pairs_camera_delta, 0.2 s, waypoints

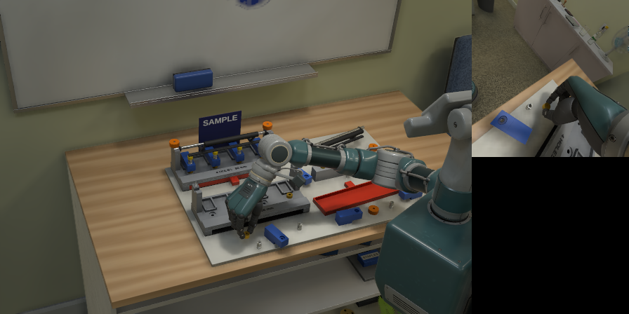R 26 189 1663, -2 81 58, -73 39 -56, 4, tips 15 33 125, 16 59 126, 6 44 66, -10 41 59, -21 40 53. Camera 1197, 4 -80 -60

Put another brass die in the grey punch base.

position x=-7 y=-47 z=+25 rotation rx=-4.6 ry=+9.3 rz=+3.1 grip=-4 thumb thumb_x=+1 thumb_y=+10 thumb_z=-3 index index_x=+2 index_y=-10 index_z=-3 middle middle_x=+0 middle_y=+0 middle_z=-2 ring ring_x=+0 ring_y=+0 ring_z=-2 little little_x=+0 little_y=+1 little_z=-2
